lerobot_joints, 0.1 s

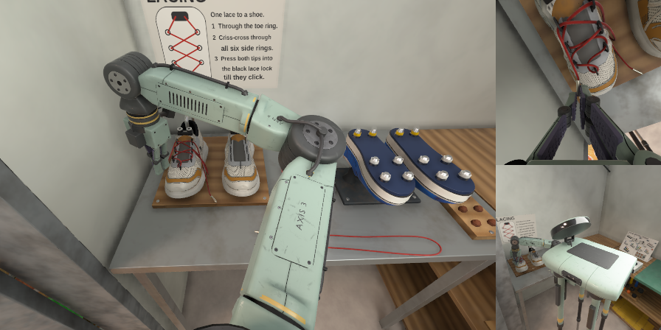R joints 44 101 -74 100 101 -98 -77, 733 73 124, 10 5 -99, -69 -71 -10, 4. Torso joints 599. Base. Head -17 41. Camera 236 -25 517, 72 -22 -66, -29 -96 0
{"j1.pos": 44.3, "j2.pos": 101.5, "j3.pos": -74.3, "j4.pos": 100.1, "j5.pos": 101.0, "j6.pos": -97.9, "j7.pos": -77.2, "grip.pos": 4, "t1.pos": 599.2, "forward.pos": 0.0, "left.pos": 0.0, "turn_left.pos": 0.0, "pan.pos": -17.1, "tilt.pos": 41.3}

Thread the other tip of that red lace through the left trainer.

{"j1.pos": 46.2, "j2.pos": 101.7, "j3.pos": -75.2, "j4.pos": 107.8, "j5.pos": 104.8, "j6.pos": -98.9, "j7.pos": -88.9, "grip.pos": 0, "t1.pos": 599.3, "forward.pos": -0.1, "left.pos": 0.0, "turn_left.pos": 0.0, "pan.pos": -17.1, "tilt.pos": 41.3}
